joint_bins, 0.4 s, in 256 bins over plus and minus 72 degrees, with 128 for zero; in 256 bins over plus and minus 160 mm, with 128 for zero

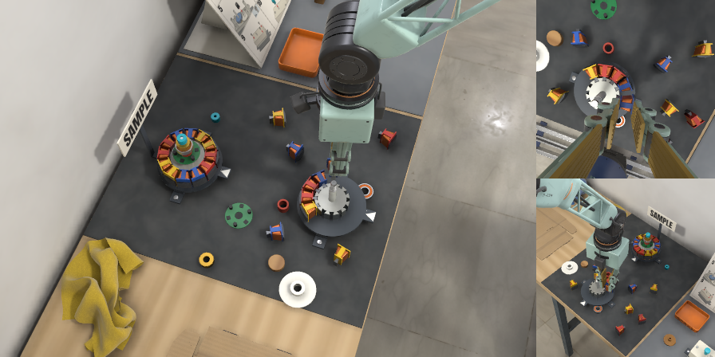R joints -7 45 98 0 38 -8, 835 106 117, 0 0 -100, 26 -97 0, 21. Torso joints 165. Camera 731 649 1131, 19 -41 -89, -94 -33 -5

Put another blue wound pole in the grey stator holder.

128 130 128 128 126 128 18 128
